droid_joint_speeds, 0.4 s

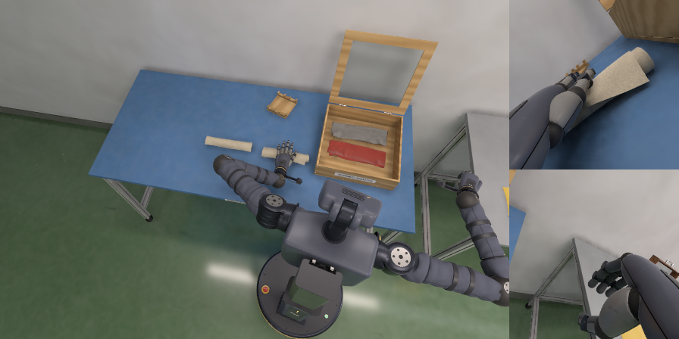R joints 97 89 -98 117 43 -50 59, 542 -448 1082, 34 -8 -94, 91 -21 34, 38, tips 15 20 124, 21 74 125, 3 73 125, -13 74 122, -28 76 109. L joints 61 61 -114 112 -25 -65 121, 513 305 826, 48 8 -88, -86 -14 -48, 30, tips 56 -104 74, 27 -144 97, 4 -153 102, -18 -145 97, -40 -122 85. Torso joints 735. Base. Camera -318 87 2341, 42 21 -88, 39 -92 -4

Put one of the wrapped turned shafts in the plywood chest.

[0.00, 0.00, 0.00, 0.00, 0.00, 0.00, 0.00, 0.60, 0.000, 0.000, 0.000, 0.000, 0.000, 0.000, 0.000, 0.000, 0.000, 0.000, 0.000, 0.000, 0.000, 0.000, 0.000, 0.00, 0.01, 0.01, 0.03, -0.01, -0.02, -0.01, 0.67, 0.000, 0.000, 0.000, 0.000, 0.000, 0.000, 0.000, 0.000, 0.000, 0.000, 0.000, 0.000, 0.000, 0.000, 0.000, 0.000, 0.000, 0.000, 0.000]
